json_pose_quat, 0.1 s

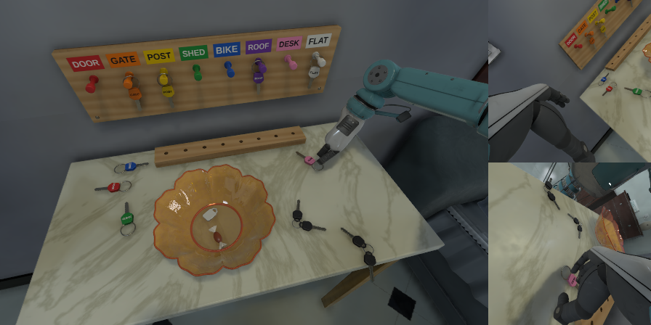R 557 -338 33, 31 -2 -95, -51 84 -19, 29, tips 16 17 108, 16 77 109, 6 44 74. L 451 400 241, -1 0 -100, -99 15 1, 96, tips 15 12 123, 21 -106 124, 4 -106 125. Base. Head -13 49. Camera 175 -17 504, 64 -14 -75, -22 -98 0
{"right": {"position": [0.557, -0.338, 0.033], "rotation": [0.148, -0.281, 0.946, -0.057], "gripper": 0.029, "thumb": [0.016, 0.017, 0.108], "index": [0.016, 0.077, 0.109], "middle": [0.006, 0.044, 0.074]}, "left": {"position": [0.451, 0.400, 0.241], "rotation": [0.001, 0.652, -0.758, -0.004], "gripper": 0.096, "thumb": [0.015, 0.012, 0.123], "index": [0.021, -0.106, 0.124], "middle": [0.004, -0.106, 0.125]}, "base": [0.000, 0.000, 0.000], "head": [-0.219, 0.854]}

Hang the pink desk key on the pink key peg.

{"right": {"position": [0.558, -0.333, 0.063], "rotation": [0.145, -0.284, 0.947, -0.045], "thumb": [0.016, 0.019, 0.107], "index": [0.016, 0.076, 0.108], "middle": [0.006, 0.044, 0.072]}, "left": {"position": [0.451, 0.400, 0.240]}}
